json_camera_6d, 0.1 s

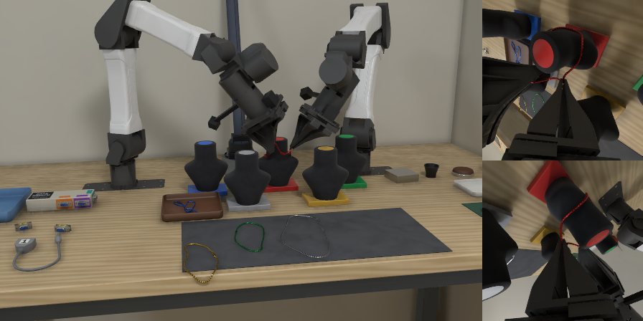R 65 -28 1140, 63 71 32, 30 -60 74, 2. L 122 -38 1151, -54 83 13, 83 50 24, 3. Camera 389, -2 -96 -27
{"right": {"position": [0.065, -0.028, 1.140], "rotation": [-0.715, 0.372, 0.592, 0.302, -0.599, 0.741], "gripper": 0.002}, "left": {"position": [0.122, -0.038, 1.151], "rotation": [-0.136, -0.240, 0.961, 0.829, 0.503, 0.243], "gripper": 0.003}}

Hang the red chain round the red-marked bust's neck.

{"right": {"position": [0.065, -0.028, 1.140], "rotation": [-0.715, 0.372, 0.592, 0.302, -0.599, 0.741], "gripper": 0.002}, "left": {"position": [0.122, -0.039, 1.151], "rotation": [-0.136, -0.239, 0.961, 0.829, 0.504, 0.243], "gripper": 0.002}}
